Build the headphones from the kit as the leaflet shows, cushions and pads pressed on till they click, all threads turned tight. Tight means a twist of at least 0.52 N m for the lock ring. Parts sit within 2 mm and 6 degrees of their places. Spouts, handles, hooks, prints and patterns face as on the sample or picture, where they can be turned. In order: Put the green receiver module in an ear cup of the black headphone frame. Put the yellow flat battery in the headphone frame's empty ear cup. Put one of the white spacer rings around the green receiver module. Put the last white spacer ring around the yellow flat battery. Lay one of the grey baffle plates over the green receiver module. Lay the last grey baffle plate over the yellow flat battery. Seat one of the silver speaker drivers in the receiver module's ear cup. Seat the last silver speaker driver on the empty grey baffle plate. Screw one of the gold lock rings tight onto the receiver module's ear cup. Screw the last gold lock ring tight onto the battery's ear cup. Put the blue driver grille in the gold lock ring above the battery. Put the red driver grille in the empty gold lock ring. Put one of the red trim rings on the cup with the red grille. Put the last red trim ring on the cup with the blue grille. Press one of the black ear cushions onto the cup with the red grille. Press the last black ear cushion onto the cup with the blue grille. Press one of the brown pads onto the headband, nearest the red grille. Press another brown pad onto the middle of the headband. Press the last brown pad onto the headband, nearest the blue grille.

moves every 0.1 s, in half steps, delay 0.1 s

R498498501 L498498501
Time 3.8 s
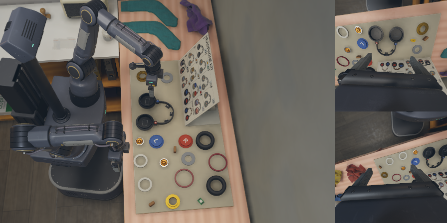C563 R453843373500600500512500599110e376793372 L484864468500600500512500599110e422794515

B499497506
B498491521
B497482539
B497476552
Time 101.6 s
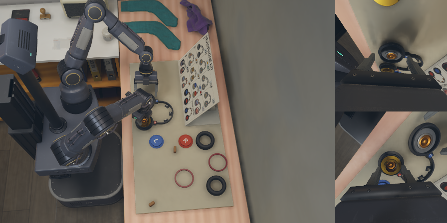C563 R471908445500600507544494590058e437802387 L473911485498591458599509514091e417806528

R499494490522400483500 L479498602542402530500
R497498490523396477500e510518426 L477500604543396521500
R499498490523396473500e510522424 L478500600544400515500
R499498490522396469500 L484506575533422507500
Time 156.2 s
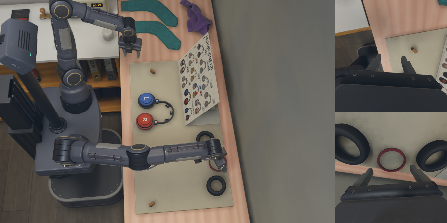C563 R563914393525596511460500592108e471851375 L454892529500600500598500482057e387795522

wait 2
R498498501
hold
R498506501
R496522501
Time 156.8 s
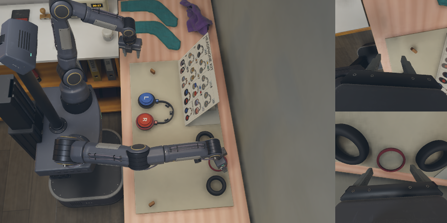C563 R563914393525596511460500592108e471851375 L454892529500600500598500482057e387795522

R496530501
R498528501
R498520499
R498512499
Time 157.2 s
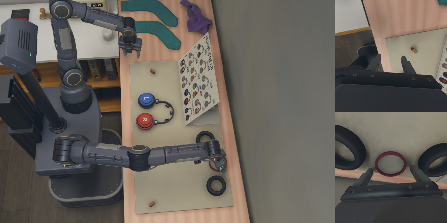C563 R563921394525596511460500592108e471853374 L455892529500600500598500482057e387795522

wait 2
R498498499500500500476
hold
R498498501
hold
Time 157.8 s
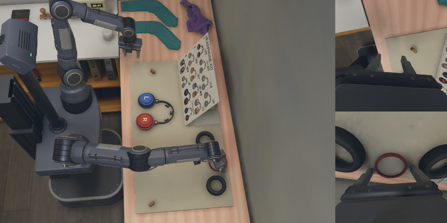C563 R563921394525596511460500592108e472854374 L454892529500600500598500482057e387795522

hold
hold
hold
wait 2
R498498499502500499490
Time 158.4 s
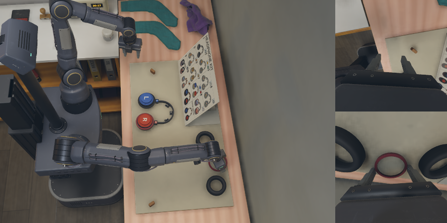C563 R563921394525596511460500592091e472854374 L454892529500600500598500482057e387795522

hold
R498500499500500500500
hold
hold
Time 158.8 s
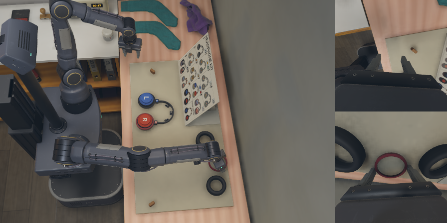C563 R563921394525596511460500592091e472854374 L454892529500600500598500482057e387795522

hold
R498476501
R494454502
R482436511
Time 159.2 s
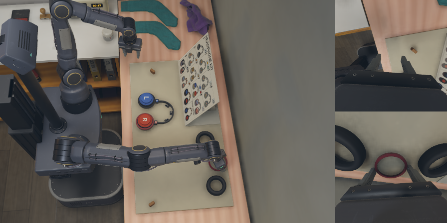C563 R563917394525596511460500592091e471851374 L455893529500600500598500482057e387795522

R463436525e481444483
R438452545499500502500e470432475
R415476559499500504500
R402492567499500504500
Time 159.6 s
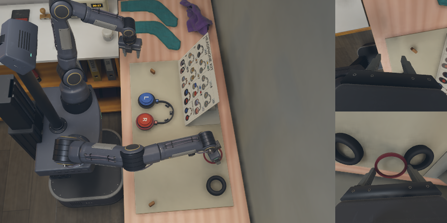C563 R551907402524596510460500592091e465837370 L454892529500600500598500482057e387795522

R397496570499500504500
R395498571499500504500
R397498570499500504500
R400496572499498504500
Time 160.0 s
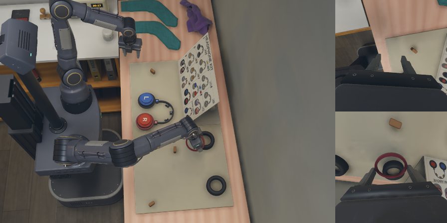C563 R530907418522597509461500592091e456823370 L454892529500600500598500482057e387795522

R401496576497498505500
R403496577497500505500
R406496580499500504500e486476533
R409496584499500504500
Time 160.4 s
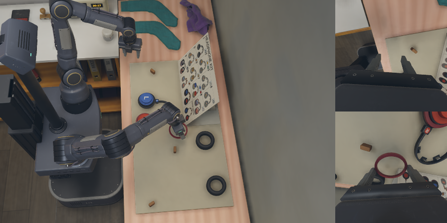C563 R510906434519598508460501592091e451815377 L454892529500600500598500482057e387795522

R413496589499500504500
R418496592499500504500
R420496593499500504500
R423496594499500504500
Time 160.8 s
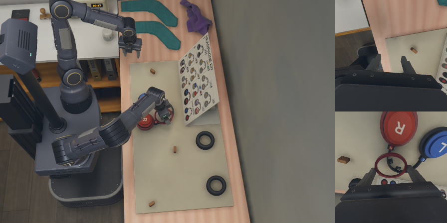C563 R493906454517598507460501592091e450812389 L454893529500600500598500482057e387795522

R427496593499500504500
R432496590499500504500
R439498579e500510558
R456504556501498502500
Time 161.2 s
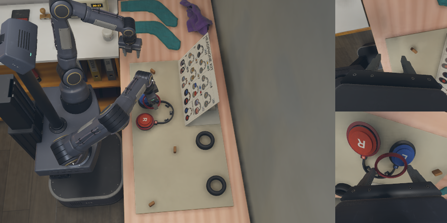C563 R479905473514599505461501592091e449813403 L454893529500600500598500482057e387795522

R474510532501498502500
R489508511
hold
hold
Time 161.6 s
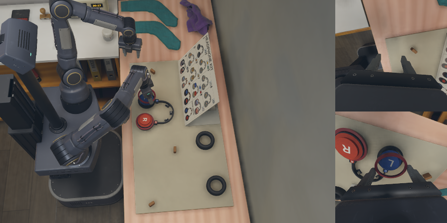C563 R476907478513599506460500592091e449814407 L454893529500600500598500482057e387795522

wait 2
R499500496
R501500496
hold
R499498496
hold
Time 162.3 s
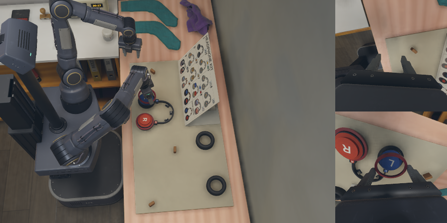C563 R476907477513599506460500592091e449814406 L454893529500600500598500482057e387795522

hold
R499510498
R499520498
R498524499
R498522499
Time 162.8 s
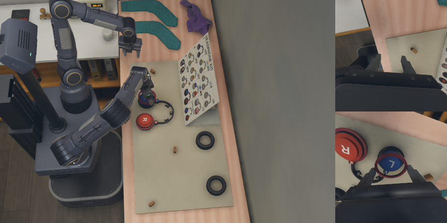C563 R476910477513599506460500592091e450815407 L454893529500600500598500482057e387795522

R498516499
R497510497
R493504496
R490502493499502498500
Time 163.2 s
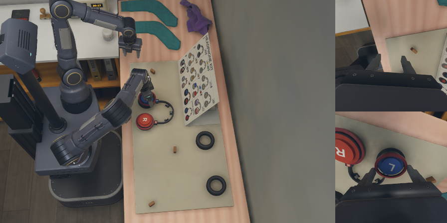C563 R476913477513599506460500592091e451816408 L454893529500600500598500482057e387795522

R490502494501500496500
R495506495504500491500
R499510498506500484500
R499510498509500481500
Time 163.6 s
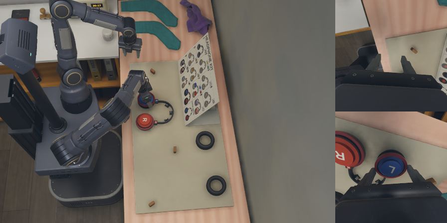C563 R474915477518598507460501592091e448814409 L454893529500600500598500482057e387795522

R499510498506500486500
R500510500
hold
R499502498
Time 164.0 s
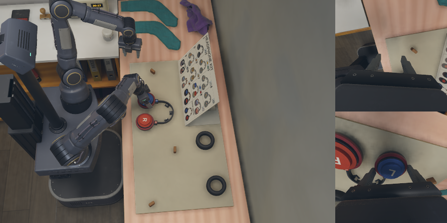C563 R475917477526596511460501592091e446812410 L454893529500600500598500482057e387795522

hold
hold
R499502498500500500510
hold
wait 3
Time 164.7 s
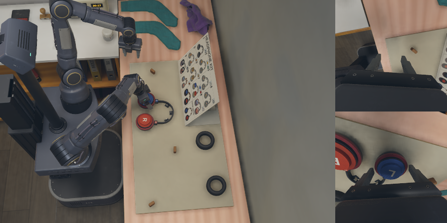C563 R475917477526596510460501592101e446813410 L455893529500600500598500482057e387795522

hold
R499484498
R499462498
R509448489501500502500
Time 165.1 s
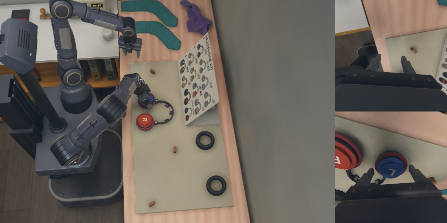C563 R475914477526596510460501592101e446811409 L455893529500600500598500482057e387795522

R526444474499500502500
R551458452497500505460
R573482434498500507460
R590500421498500507460e535524438
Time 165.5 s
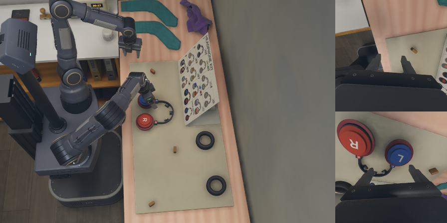C563 R485906468523597509460500592101e447810399 L454893529500600500598500482057e387795522

R593504418496500507500
R596504415496500507460
R597504417496500507460
R598504418496500507460
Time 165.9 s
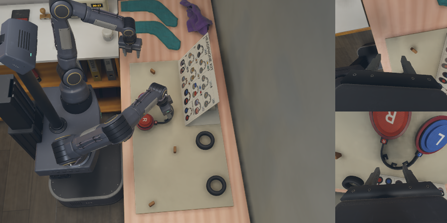C563 R505907451517598507460500592050e454817388 L454892529500600500598500482057e387795522

R601504422496500507471
R600504426498502507500
R604504425496502507500
R601504430496500507500
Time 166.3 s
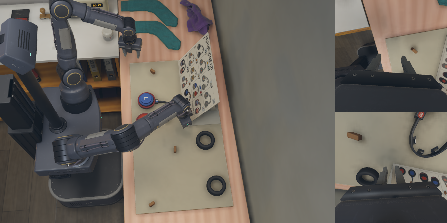C563 R527908434510599505461500592021e462828385 L454892529500600500598500482057e387795522

R595504438498500507500
R585502447497500505500
R570500460497500503500
R546498472
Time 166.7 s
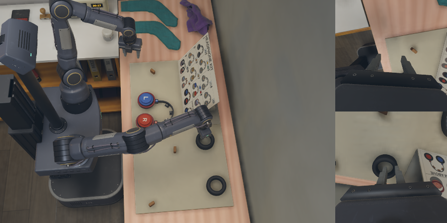C563 R545909423505600503460499592021e470843390 L455892529500600500598500482057e387795522

R523498485
hold
hold
R498498501500500500500
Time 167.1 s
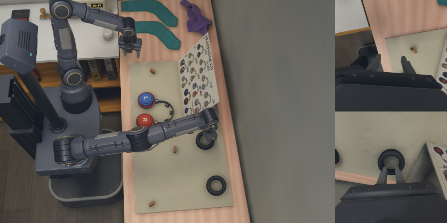C563 R548909421505600502460500592021e471847393 L454892529500600500598500482057e387795522

hold
hold
R496520499
R496540499
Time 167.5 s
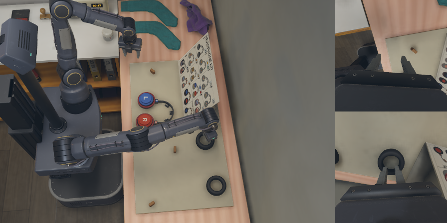C563 R548910421505600502460500592021e471848393 L454892529500600500598500482057e387795522

R495542497
R498530499500500500517
R498514499
hold
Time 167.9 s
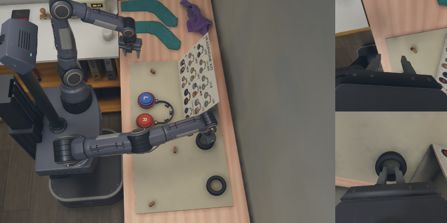C563 R548917421505600502460500592021e472850392 L455893529500600500598500482057e387795522

hold
hold
hold
hold
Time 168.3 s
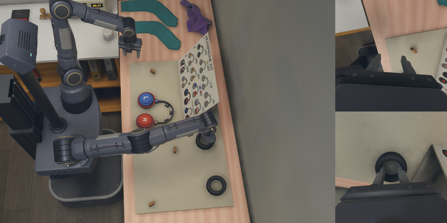C563 R548917421505600502460500592035e472849392 L454892529500600500598500482057e387795522

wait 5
R486482502
R472470504499500498500e489462474
R446468509
R422480512501500498500
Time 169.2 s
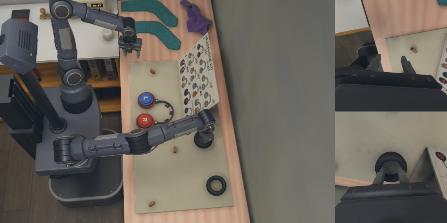C563 R542913422506600502460500592035e469841387 L455893529500600500598500482057e387795522

R400484516501500496500
R385482520501500496500
R375478527501500496500
R374476531499500496500e443428481
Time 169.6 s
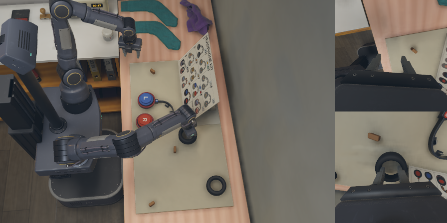C563 R520909427510599502461502592035e458823378 L454892529500600500598500482057e387795522

R371474536499500496500e443436489
R375470543501500496500
R378468547501500496500
R379468549501498496500
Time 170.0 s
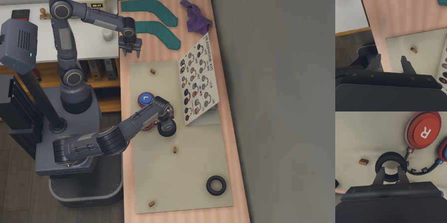C563 R494903436514599502461504592035e445809378 L454892529500600500598500482057e387795522

R384472547499498496500
R400478543499500498500
R424494532499500498500
R455520517
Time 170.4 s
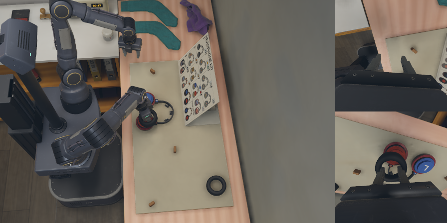C563 R473899445517599502461505592035e436802382 L454892529500600500598500482057e387795522

R479530508
hold
R498502499
R498498499
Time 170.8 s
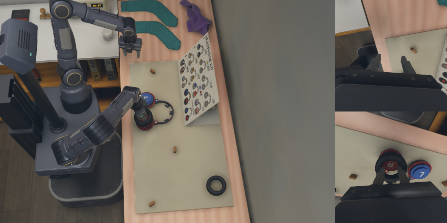C563 R471903446517599501461505592035e437803384 L455893529500600500598500482057e387795522

hold
hold
R499508498
R499518496501500502500
R499522496
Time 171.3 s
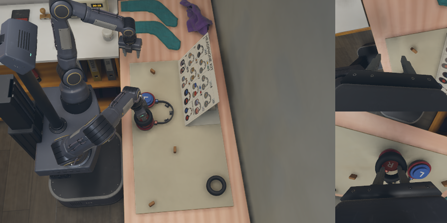C563 R471905446517599502461505592035e438803384 L454892529500600500598500482057e387795522

R499520496499500502500
R498514499
R500510500
R504504499e510508497
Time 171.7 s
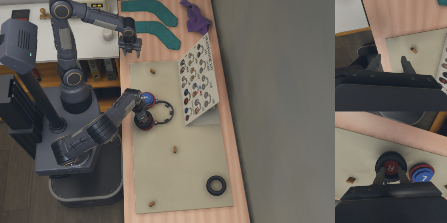C563 R471909446515599501460505592035e440805386 L455893529500600500598500482057e387795522

R508502498
R508502498
R504504499501500502500
R502506499500500508500
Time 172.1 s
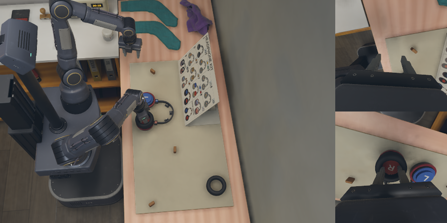C563 R472910445515599501460505592035e442806385 L454892529500600500598500482057e387795522

R502506499500500516500
R501508498500500516500
R499510498501500512500
R498502499500500506500
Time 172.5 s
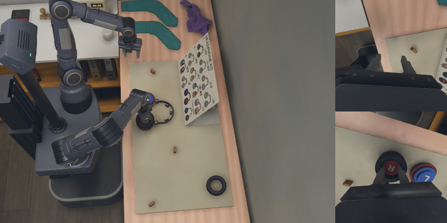C563 R473911445505600502460501592035e446809384 L455893529500600500598500482057e387795522

hold
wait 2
R498502499500500500510
R498504499
R498512499
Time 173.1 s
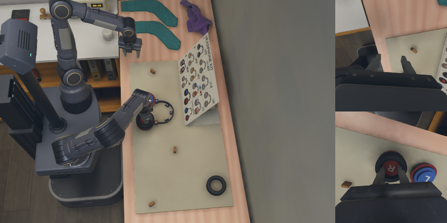C563 R473911445503600501460500592035e446809384 L454892529500600500598500482057e387795522

R498520499
R498526501
R498534501
hold
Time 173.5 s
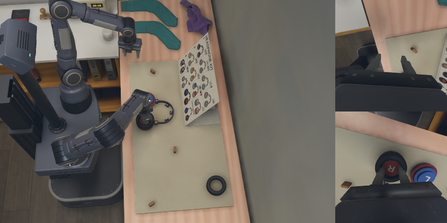C563 R473911445504600502460500592038e446809384 L454892529500600500598500482057e387795522

hold
hold
hold
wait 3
R498520499
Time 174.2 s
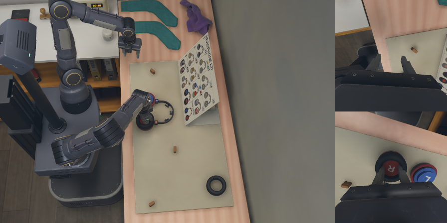C563 R473911445504600502460500592038e446810384 L454892529500600500598500482057e387795522

R498506499500500500500
R498498501498500501500
R496492501496500501500
hold
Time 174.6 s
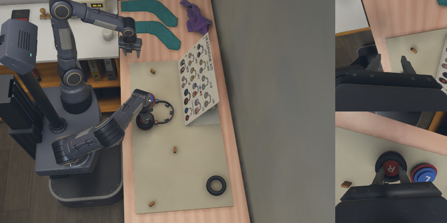C563 R473911446504600501460501592038e446809385 L455892529500600500598500482057e387795522

hold
R498496499
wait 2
R500498500499500498500
hold
